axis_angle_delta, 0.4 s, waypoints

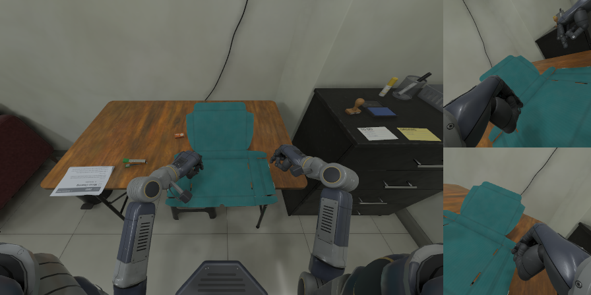R 493 -201 131, 26 39 -88, 94 10 33, 0, tips 21 44 80, 17 48 124, 7 43 75, -10 40 66, -22 39 60. L 471 80 122, 37 -31 -88, -77 42 -48, 0, tips 21 -44 80, 18 -45 123, 6 -44 75, -10 -40 66, -23 -39 60. Base. Head 0 48. Camera 111 0 639, 67 0 -74, 0 -100 0

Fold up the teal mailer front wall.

right position: -2.7 0.9 0.0; rotation: -0.68 -0.49 0.55 18.7; thumb: 0.0 0.0 0.0; index: 0.0 0.0 0.0; middle: 0.0 0.0 0.0; ring: 0.0 0.0 0.0; little: 0.0 -0.1 0.1
left position: -0.6 4.0 1.0; rotation: 0.21 0.47 0.86 6.4; thumb: 0.0 0.0 0.0; index: -0.1 -0.2 0.0; middle: -0.1 0.0 0.1; ring: 0.0 0.0 0.1; little: 0.0 0.0 0.0
base: 0.0 0.0 0.0
head: -0.1 0.0
